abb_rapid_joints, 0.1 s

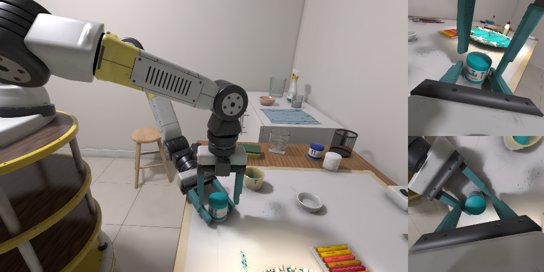R joints 12 72 34 51 134 -69 107, 786 -133 811, 0 0 -100, 100 6 0, 80. L joints 7 79 18 80 114 40 5, 788 -137 770, 56 -77 -30, -81 -59 0, 67. Camera 762 -544 1178, -4 91 -42, 100 5 2
T_ROB_R: MoveAbsJ [11.6,72.0,34.4,50.5,134.4,-68.7,107.1], vmax, fine, tool0;
T_ROB_R: g_MoveTo 79.7;
T_ROB_L: MoveAbsJ [6.9,79.0,18.1,80.4,114.3,39.9,5.4], vmax, fine, tool0;
T_ROB_L: g_MoveTo 67.4;

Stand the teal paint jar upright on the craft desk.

T_ROB_R: MoveAbsJ [11.6,71.9,34.4,50.5,134.5,-68.8,107.2], vmax, fine, tool0;
T_ROB_L: MoveAbsJ [7.1,78.9,18.1,80.8,114.7,40.0,5.0], vmax, fine, tool0;
T_ROB_L: g_MoveTo 85.2;
